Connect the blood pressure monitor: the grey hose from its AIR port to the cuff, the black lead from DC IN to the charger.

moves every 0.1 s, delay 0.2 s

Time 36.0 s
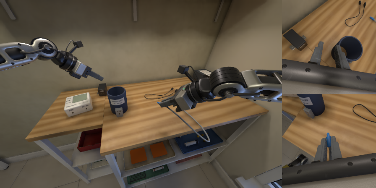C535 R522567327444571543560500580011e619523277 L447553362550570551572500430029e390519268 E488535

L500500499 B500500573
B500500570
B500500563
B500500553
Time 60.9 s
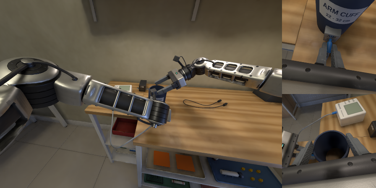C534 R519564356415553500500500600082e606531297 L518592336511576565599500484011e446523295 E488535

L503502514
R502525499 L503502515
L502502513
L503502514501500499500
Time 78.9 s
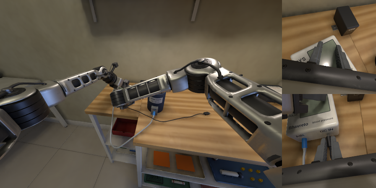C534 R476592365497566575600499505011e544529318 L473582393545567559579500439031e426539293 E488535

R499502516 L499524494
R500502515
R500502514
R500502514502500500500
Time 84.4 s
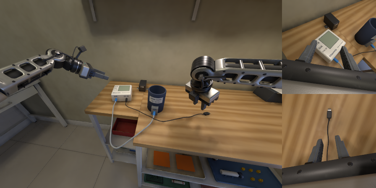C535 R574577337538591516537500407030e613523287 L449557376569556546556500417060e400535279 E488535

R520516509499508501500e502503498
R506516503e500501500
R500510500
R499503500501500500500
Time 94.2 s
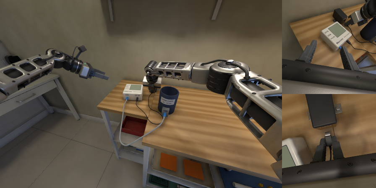C535 R519593389511591539597500474016e563531317 L449557376569556546556500417060e400535279 E488535

R502500505501500499500
R502499506
R502500508
R502500508
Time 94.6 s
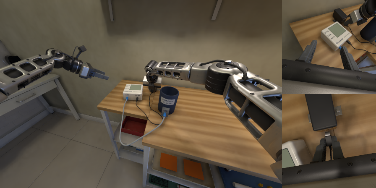C535 R520593391511591540596499474016e562531317 L449557376569556546556500417060e400535279 E488535

R503499510
R504500512
R504500514
R503500512
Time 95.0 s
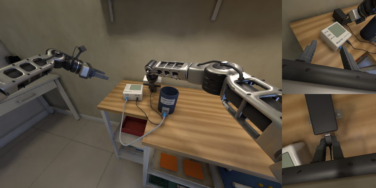C535 R520593393512592538596499474016e559532317 L449557376569556546556500417060e400535280 E488535

R504500513
hold
R504500513
hold
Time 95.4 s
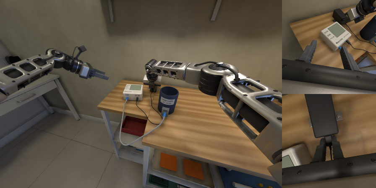C535 R520593395512592537597498474016e557533318 L449556376569556546556500417060e400535280 E488535

hold
R503500512
R503500510
R502500506
R501500502
R500500501
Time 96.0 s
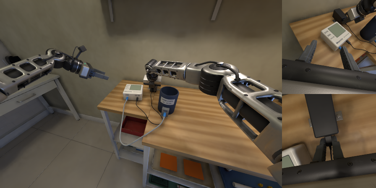C535 R520593394512592538597498474016e558532318 L449557376569556546556500417060e400535280 E488535

R500500499
hold
hold
hold
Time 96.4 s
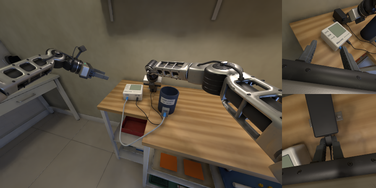C535 R520593394512591540596499474016e560532317 L449557376569556546556500417060e400535279 E488535

R500499500500500500512
hold
R500500501
hold
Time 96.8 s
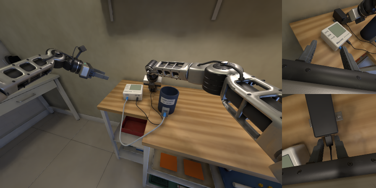C535 R520593394512591540597499474028e560532317 L449557376569556546556500417060e400535279 E488535

hold
hold
R500494499
R499486497
R499474496
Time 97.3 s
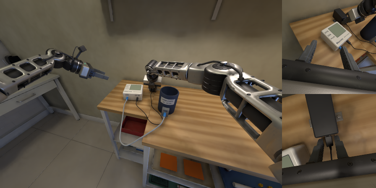C535 R520592394512591540597499474028e560531317 L449557376569556546556500417060e400535279 E488535

R499464494499500500505
R499458490
R499455486500500500511e510474495
R501453482e512472494
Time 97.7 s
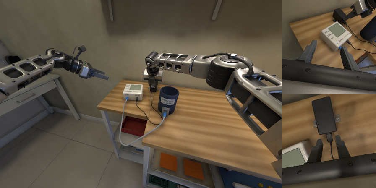C535 R520578391512591540597499474033e562524316 L449557376569556546556500417060e400535279 E488535

R502451478500501500512
R502452476
R502456477499500500504
R502467483
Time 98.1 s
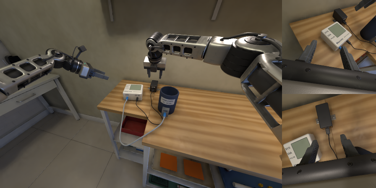C535 R520557382512591540596499473056e568513313 L449557376569556546556500417060e400535279 E488535

R501479489
R501490495
hold
R500500500
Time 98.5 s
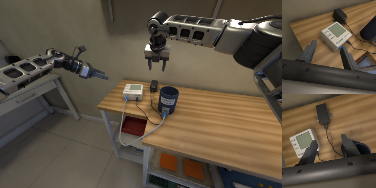C535 R521547377512591540596499474060e571508311 L449557376569556546556500417060e400535279 E488535

hold
hold
hold
hold
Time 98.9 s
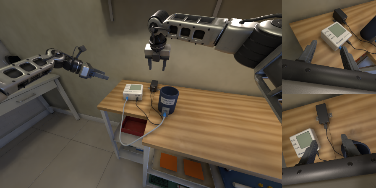C535 R521547377512591539596499474060e570508311 L449557376569556546556500417060e400535279 E488535

hold
hold
hold
hold
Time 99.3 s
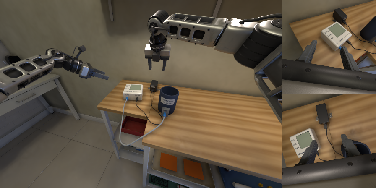C535 R521547377512591539596499474060e570508311 L449557376569556546556500417060e400535279 E488535

done
